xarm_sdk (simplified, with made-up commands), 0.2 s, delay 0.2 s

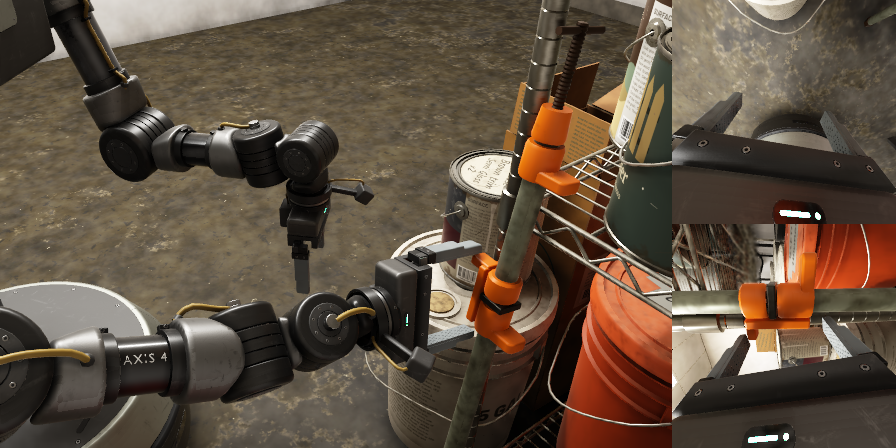R 736 -29 581, 76 63 -15, 4 -29 -96, 102. L 501 165 437, 0 0 -100, 0 -100 0, 110. Camera 678 -615 1085, -14 80 -58, 98 17 0
right.set_servo_cartesian([736.4, -29.0, 580.7, -99.1, -14.1, -48.2])
right.set_gripper_position(788)
left.set_servo_cartesian([500.8, 165.0, 437.4, -180.0, 0.0, 0.0])
left.set_gripper_position(850)

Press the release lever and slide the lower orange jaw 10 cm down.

right.set_servo_cartesian([736.8, -28.5, 581.3, -99.4, -13.9, -48.2])
right.set_gripper_position(667)
